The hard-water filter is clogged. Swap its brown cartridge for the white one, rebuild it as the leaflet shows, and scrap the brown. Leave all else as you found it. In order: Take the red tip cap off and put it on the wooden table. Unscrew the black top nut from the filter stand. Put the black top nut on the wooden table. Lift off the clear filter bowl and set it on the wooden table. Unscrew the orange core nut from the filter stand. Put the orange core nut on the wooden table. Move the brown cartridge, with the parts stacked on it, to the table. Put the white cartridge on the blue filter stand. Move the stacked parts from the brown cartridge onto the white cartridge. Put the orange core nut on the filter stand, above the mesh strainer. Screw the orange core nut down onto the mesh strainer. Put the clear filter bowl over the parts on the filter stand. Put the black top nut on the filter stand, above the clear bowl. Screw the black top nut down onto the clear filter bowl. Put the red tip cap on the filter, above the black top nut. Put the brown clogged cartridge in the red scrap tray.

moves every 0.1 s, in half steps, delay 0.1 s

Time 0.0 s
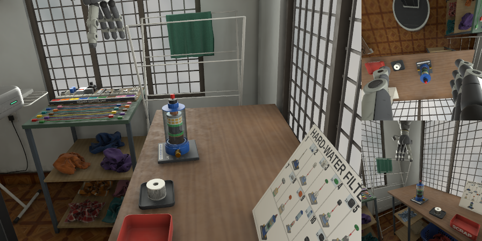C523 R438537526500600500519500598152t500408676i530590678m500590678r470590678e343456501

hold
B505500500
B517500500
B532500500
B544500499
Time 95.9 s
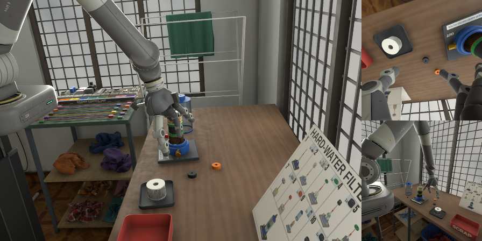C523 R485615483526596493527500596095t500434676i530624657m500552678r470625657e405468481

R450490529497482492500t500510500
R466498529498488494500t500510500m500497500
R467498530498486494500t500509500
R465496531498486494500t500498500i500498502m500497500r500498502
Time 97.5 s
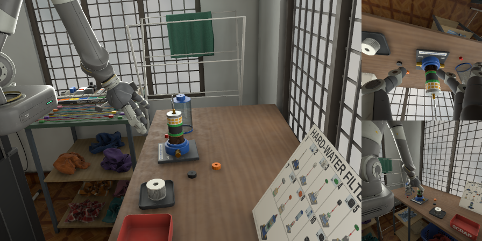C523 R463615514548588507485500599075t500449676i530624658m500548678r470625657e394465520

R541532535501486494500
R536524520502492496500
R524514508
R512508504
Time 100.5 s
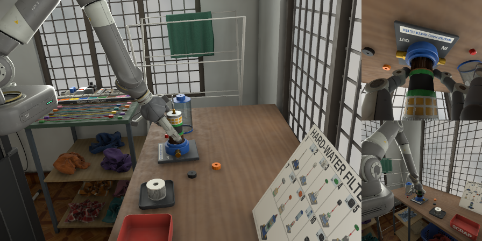C523 R490632526551585512477500597054t500460676i530625657m500537678r470625657e415483527

Rt500506498i500497503m500489497r500495504
R500498500t500510497i500493506m500482495r500493506
R500490500t500512497i500493506m500481495r500490508
R500478500i500490508r500494505
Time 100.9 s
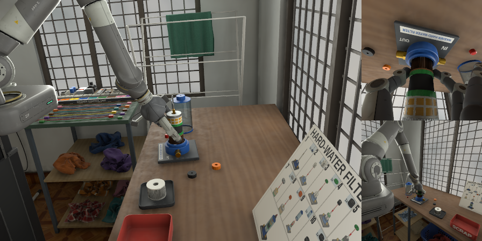C523 R490631526551585512477500597051t500462675i530617664m500536678r470614666e415482527

R498464501i500493505m500481496r500496503
R498450501i500496503r500498501
R499442498i500498501r500498501
R499440498r500498502
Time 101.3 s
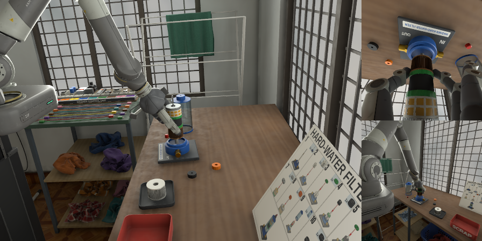C523 R490621526551585512477500597051t500462675i530608670m500536678r470609669e409475521

R500438500r500495503
R500438500i500496502r500496502
R500438500i500495503r500500499
R500438500i500494503
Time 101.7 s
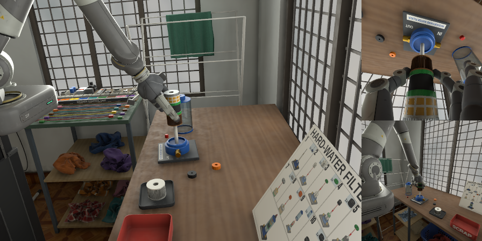C523 R490608526551585512477500597051t500462675i530605672m500536678r470601675e401466510

R500438500
R500438500500500500500i500496502r500507496
R500438500i500496502e467480448
R500440500
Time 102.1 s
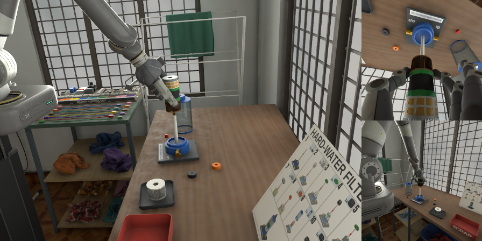C523 R490594525551585512477500597051t500462675i530599674m500536678r470605672e393461498

R499442503
R500446500i500497501
R500458500
R501472502
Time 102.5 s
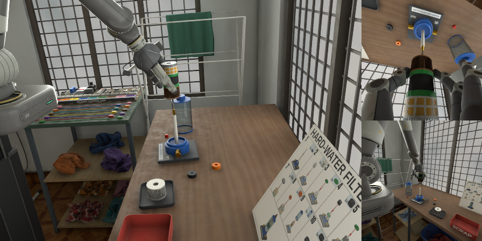C523 R490582525551585512477500597051t500462675i530596676m500536678r470607671e385458491

R499486503
hold
hold
hold
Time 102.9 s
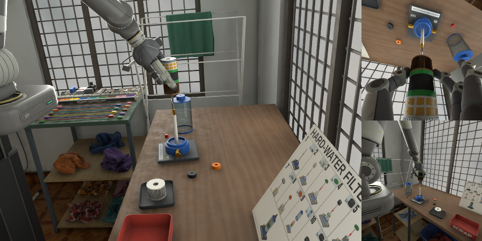C523 R490580526551585512477500597051t500462675i530595676m500536678r470607671e384457491

R508498483500502500500
R515496464500504500500
R522498446500508500500
R528502432500510500500
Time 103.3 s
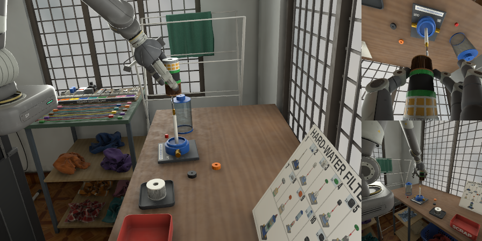C523 R493580519551585510480500598051t500462675i530595676m500536678r470607671e385458489

R535506421500512500500
R540510410500514500500
R540520406500516500500
R538528407499516498500
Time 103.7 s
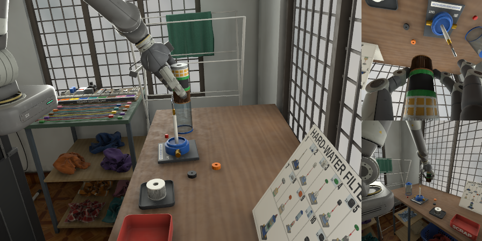C523 R501583499551586505491500600051t500462675i530595676m500536678r470607671e391460482

R537538413499516498500
R536548415500516500500
R533558422500514500500
R530566429499514498500
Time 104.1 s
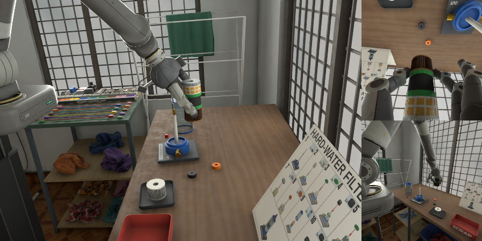C523 R509594480551586499502500600051t500462675i530595676m500536678r470607671e402467477

R529574437499514498500
R526578441499514498500
R522586446499514498500
R520590454499512498500
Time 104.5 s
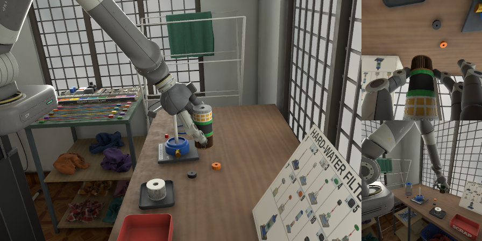C523 R515610467551586494512500599051t500462675i530595676m500536678r470607671e413474476

R516592466499510498500
R512592474499508498500
R506584484499506498500
R503570493499504498500
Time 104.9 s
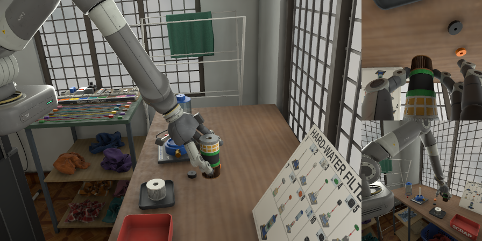C523 R518633459551586491519499598051t500462675i530595676m500536678r470607671e430491479

R500552500
R499538503
R499526503
R498516501
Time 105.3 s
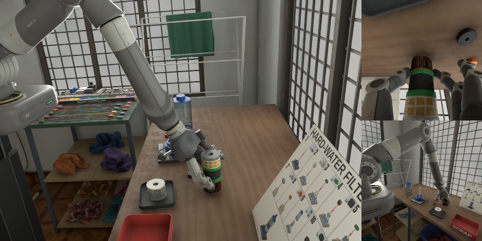C523 R518643459551585490520500598051t500462675i530595676m500536678r470607671e436498483

R499506503
hold
hold
R500500500
Rt500509499i500499500m500486497
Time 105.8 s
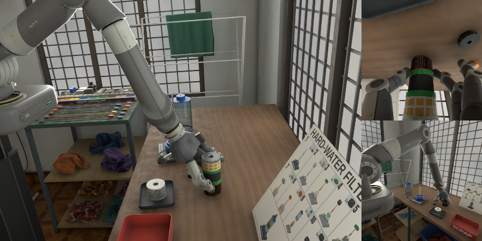C523 R518643459551585490520500598051t500462675i530595676m500536678r470607671e436499483

Rt500503500i500499500m500495499r500501500
R500502500t500499500i500501500m500501500
Rt500498500i500501500m500502500
Rt500497500m500503500r500500501
Rt500496500m500504500r500498501
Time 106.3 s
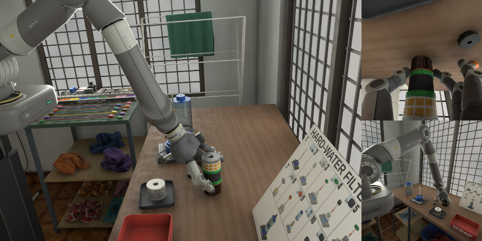C523 R518643459551585490520500598055t500459676i530596676m500538678r470607671e436499483

R496498500t500489500i500514492m500510500r500508495
R476486503t500492500i500519489r500513491
R453474508i500522486r500513491
R436464512i500516489r500512490
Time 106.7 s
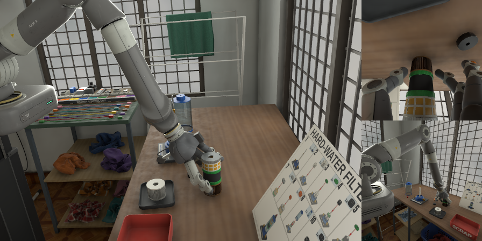C523 R515642460551585490520500598072t500451676i530610668m500546678r470614666e434495485

R426464514498504501500i500510492r500509492
R411470514498514501500r500505496
R399480512500522500500i500502498r500505496
R392490509500526500500i500505496r500505496
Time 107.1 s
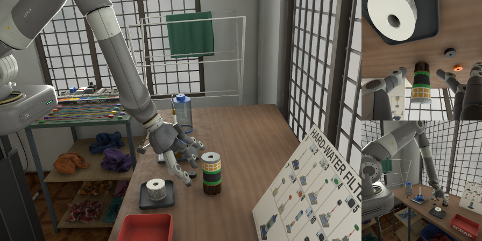C523 R497634463551585486526500596074t500450676i530621661m500548678r470620661e426485497

R390498506499530503500e473480562
R393504504499532503500i500503497r500502498
R402506503498530501500
R427506501498522501500
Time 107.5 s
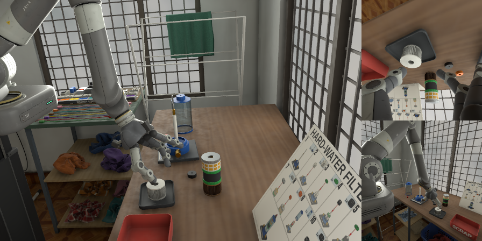C523 R473634465546585476547499588074t500450676i530625657m500548678r470624658e421481509

R453506501498516501500
R476506499
hold
hold
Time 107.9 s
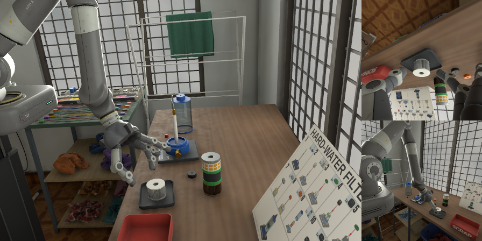C523 R464635465544585471556500583074t500450676i530625657m500548678r470624657e421482513

hold
R517512489
R535526480
R542528476
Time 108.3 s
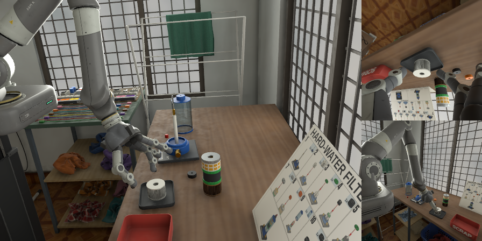C523 R467638462543585471555500583074t500450676i530625656m500548678r470624657e424485511

R537524476
R526518481
R518510487
R508504495
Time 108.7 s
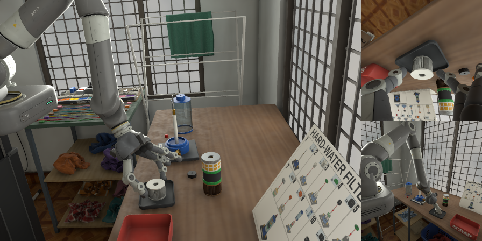C523 R474642458543585471556501583074t500450676i530625656m500548678r470624657e429490508

hold
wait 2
Rt500504500m500496500
R500500500t500505500m500495500
Rt500505500m500495500
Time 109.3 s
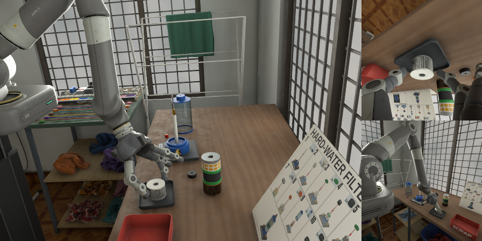C523 R474642458543585471556500583071t500452676i530625656m500546678r470624657e429490508

Rt500505500m500495500
Rt500505500m500495500
Rt500505500m500495500
Rt500505500m500495500
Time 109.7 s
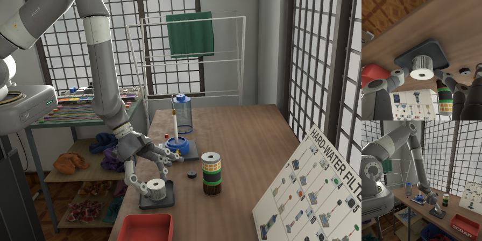C523 R474642458543585471556500583060t500457676i530625656m500540678r470624657e429490508

Rt500505500m500495500
Rt500505500m500495500
Rt500502499i500499501m500496499
Rt500506499i500494505m500490498r500495504
Rt500509498i500493506m500484496r500493506
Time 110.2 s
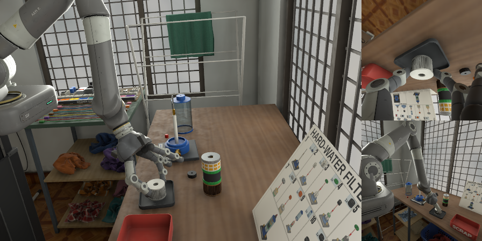C523 R474642458543585471556500583053t500461676i530623658m500537678r470623658e429490508

R500494500t500510498i500492506r500492506
R500486500t500511497i500492506m500484496r500492506
R500474500t500511498i500492506r500492506
R500468500i500492505r500492505
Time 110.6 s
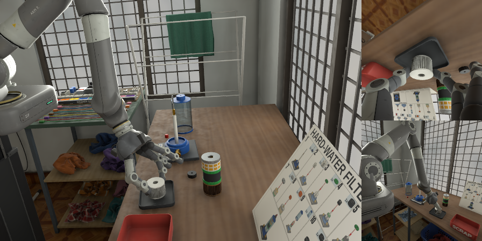C523 R474639458543585471555500583051t500461676i530613666m500536678r470613666e427487508

R500468500i500492505r500492505
R497474499i500492505r500492505
R499484498i500492505r500492505
R500494500i500492505r500492505
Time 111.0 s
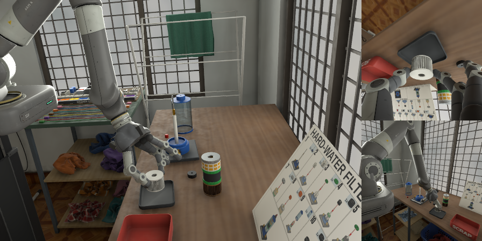C523 R474633458543585471555500583051t500461676i530603672m500536678r470603672e423482507

Ri500493504r500494503
hold
R501496502
R504476517500494500500i500499500r500497501
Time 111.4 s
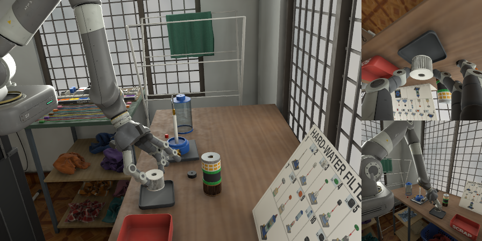C523 R474633458543585471556500583051t500461676i530597676m500536678r470597675e422482508

R508452535500484500500
R512426552500478500500
R512412561500474500500i500498500
R514406567500470500500
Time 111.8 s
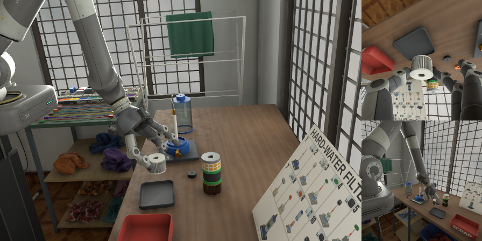C523 R476618469547585478542500591051t500461676i530595676m500536678r470595676e408470508

R516406570500470500500
R518412574500470500500
R520416580501468502500
R521422586501468502500
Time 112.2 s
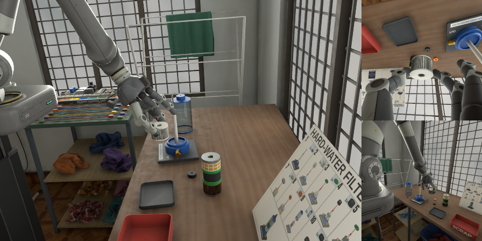C523 R480598486551585490519501598051t500461676i530594676m500536678r470595676e388459503

R523430592502468499500
R523440599502468499500
R525446603500468500500
R526456604501470502500
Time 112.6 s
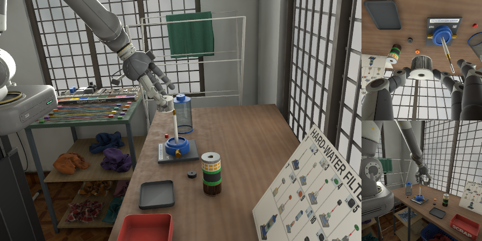C523 R486584507552585502494501600051t500461676i530594676m500536678r470595676e380456498

R523468599503472501500
R518480576502478499500
R512490552502486499500
R505500527
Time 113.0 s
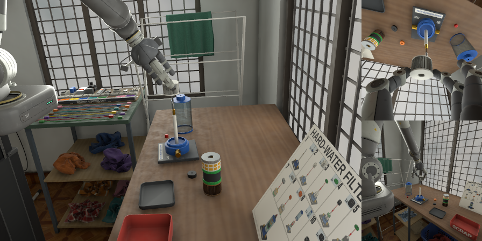C523 R490579525551585511478501598051t500461676i530594676m500536678r470595676e381457498

R503506508
R500508500
R499508498500498500500
hold
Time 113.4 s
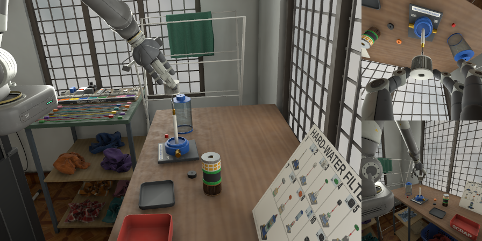C523 R490581525551585512477500597051t500461676i530594676m500536678r470595676e383457498

hold
hold
R500508500
R500518500
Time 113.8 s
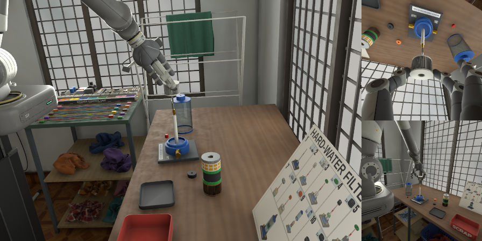C523 R490582526551585512477500597051t500461676i530594676m500536678r470595676e383457498

R500530500
R500538500
R500548500
R500556500
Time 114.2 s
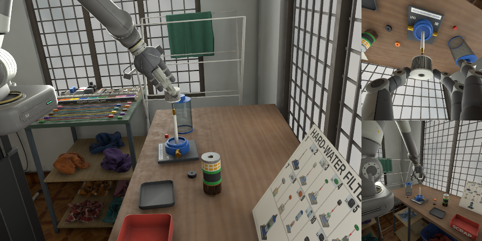C523 R490590526551585512477500597051t500461676i530594676m500536678r470595676e389459500

R500556500
R500546500
R499534498
R499528498
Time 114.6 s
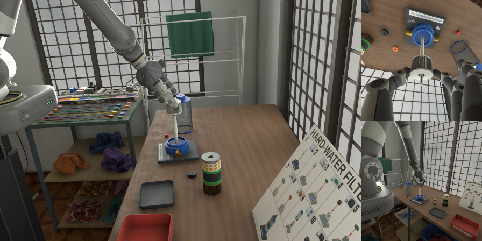C523 R490601526551585512477500597051t500461676i530594676m500536678r470595676e397463503

R500530500
R500536500
R500546500
R500554500
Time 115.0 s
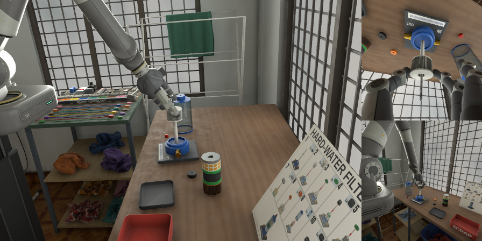C523 R490609526551585512477500597051t500461676i530594676m500536678r470595676e403467507

R500558500e545530512
R500558500e544532510
R499556498
R500554500
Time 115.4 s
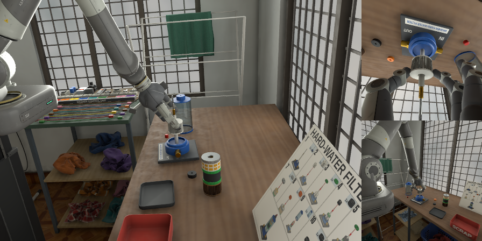C523 R490622526551585512477500597051t500461676i530594676m500536678r470595676e413474510

R500548500
R500538500
R500526500
R500516500
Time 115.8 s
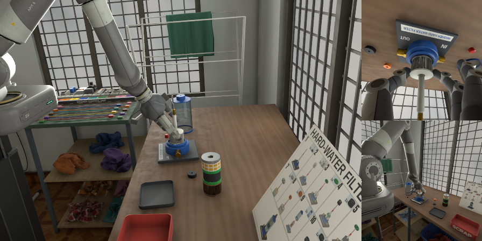C523 R490631526551585512477500597051t500461676i530594676m500536678r470595676e419480512

R499508498
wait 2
R500502500
Rt500508499m500488498
Rt500503499m500496499
Rt500499500m500501500
Rt500498500m500502500
Rt500497500m500503500
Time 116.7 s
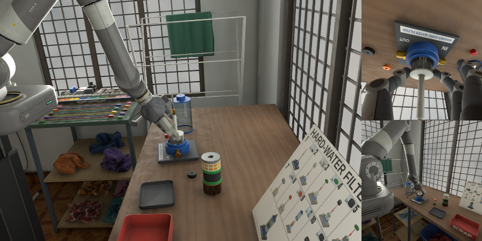C523 R490632526551585512477500597054t500460676i530594676m500537678r470595676e420481512

Rt500496500m500504500
R496498498t500490500i500514493m500510500r500515492
R477486493i500517491r500517491
R455474488t500494500i500520488m500506500r500517490
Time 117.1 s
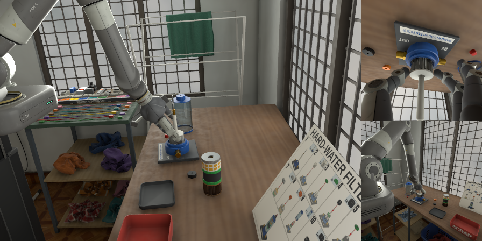C523 R489632525551585512477500597067t500454676i530602673m500544678r470602673e418479512

R446470487i500514491r500516489
R450474484i500511492r500513490
R470482474501504502500i500508493
R486488459501510502500i500506495r500503497
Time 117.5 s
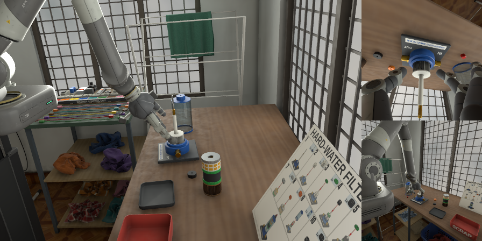C523 R478626522551585512477500597074t500450676i530620661m500548678r470622660e411473509

R501490431500514500500r500504497
R511492405500518500500
R517494392500522500500r500503497
R522496389500524500500r500501499
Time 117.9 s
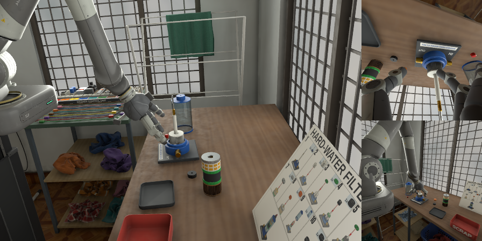C523 R479624505552585506489500599075t500450676i530625657m500548678r470624657e411471500

R529500389500522500500
R535504390498522501500
R544510394498522501500
R556516405500520500500
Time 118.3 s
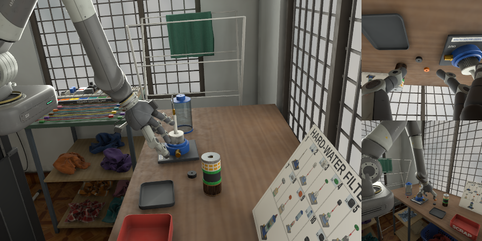C523 R486624480552585497506500600075t500450676i530625657m500548678r470625657e415474489

R567526422500518500500
R571532441500514500500
R560528464499510498500
R541520483
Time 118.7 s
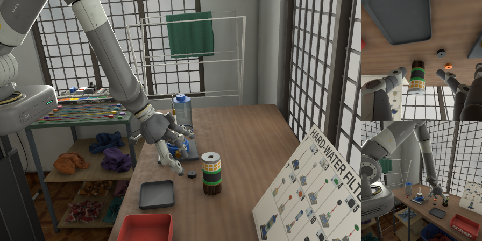C523 R500630464551586491519499598075t500450676i530625657m500548678r470625657e424483483

R524512497
R512504500
hold
R501500502
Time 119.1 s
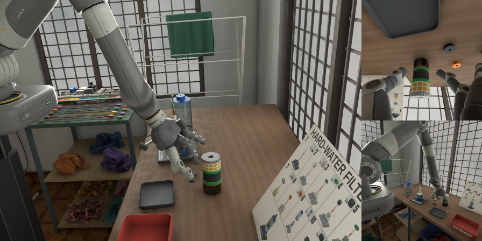C523 R505632462551585490520500598075t500450676i530625657m500548678r470625657e426485483

hold
R500500500
R503502498
R521510496
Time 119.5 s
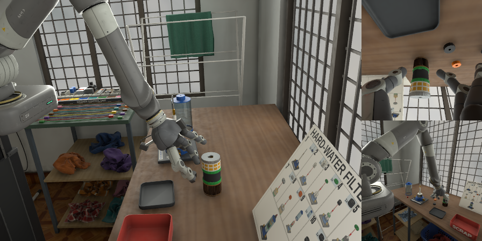C523 R505632462551585490520500598075t500450676i530625657m500548678r470625657e426486483

R541522493
R551528491
R550526489
R537518491
